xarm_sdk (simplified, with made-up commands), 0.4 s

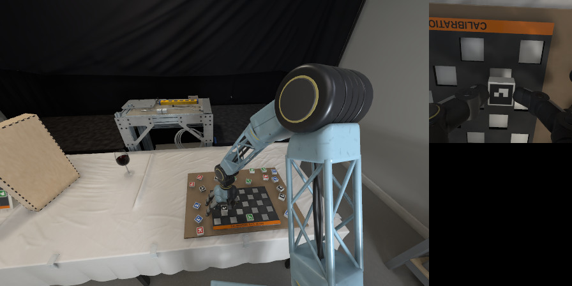R 514 194 816, 0 -1 -100, -16 99 0, 28, tips 0 -26 176, 30 94 176, 0 25 177, -30 95 176. Base. Head 5 35. Camera 28 210 1583, 81 6 -58, 8 -100 0
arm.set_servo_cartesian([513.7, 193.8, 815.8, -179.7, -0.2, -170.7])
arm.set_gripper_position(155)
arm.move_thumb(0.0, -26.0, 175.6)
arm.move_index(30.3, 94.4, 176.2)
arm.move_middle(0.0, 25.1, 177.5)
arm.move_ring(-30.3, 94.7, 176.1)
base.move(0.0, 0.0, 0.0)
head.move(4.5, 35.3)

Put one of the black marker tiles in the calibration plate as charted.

arm.set_servo_cartesian([512.1, 193.2, 815.0, -179.8, -0.6, -170.7])
arm.set_gripper_position(73)
arm.move_thumb(0.0, -9.2, 170.0)
arm.move_index(30.3, 94.0, 176.4)
arm.move_middle(0.0, -0.9, 167.9)
arm.move_ring(-30.3, 94.8, 176.0)
